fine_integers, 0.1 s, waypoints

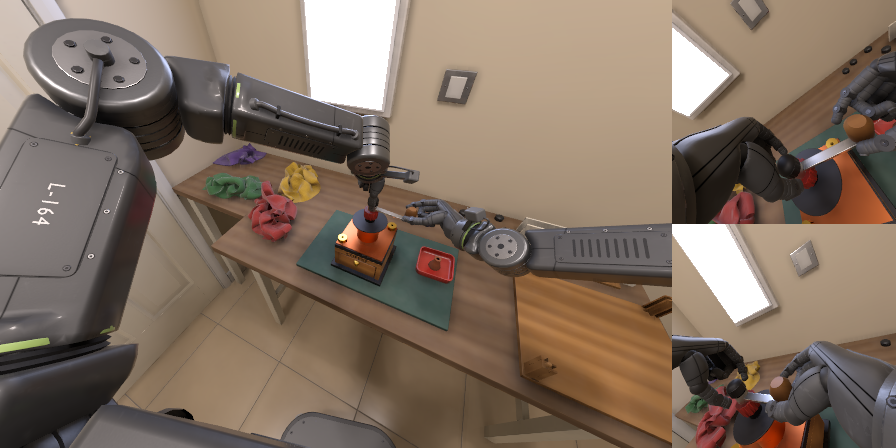R 545 -84 229, 22 91 -36, 97 -24 0, 18, tips 13 18 104, 13 61 105, 5 36 62, -8 34 56, -18 33 50. L 566 -1 237, -1 0 -100, -99 11 1, 22, tips 12 -15 105, 12 -64 106, 5 -36 62, -9 -34 55, -18 -32 50. Base. Camera 134 13 576, 70 13 -70, 18 -98 0
54459,-8448,22897,-16801,-13148,-11560,1817,1270,1784,10421,1303,6107,10531,507,3615,6238,-823,3408,5555,-1828,3314,5012,56641,-113,23730,20869,-23337,-91,2206,1247,-1532,10457,1230,-6358,10566,536,-3638,6181,-863,-3389,5514,-1832,-3242,5027,0,0,0

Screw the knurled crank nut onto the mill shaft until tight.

54512,-8426,22916,-16797,-13140,-11536,1836,1265,1779,10416,1297,6113,10528,572,3706,6140,-806,3386,5478,-1814,3316,5022,56874,-244,23833,27537,-15100,85,1408,1248,-2055,10457,1231,-5672,10567,534,-3645,6199,-868,-3390,5476,-1814,-3239,5034,7,-10,3
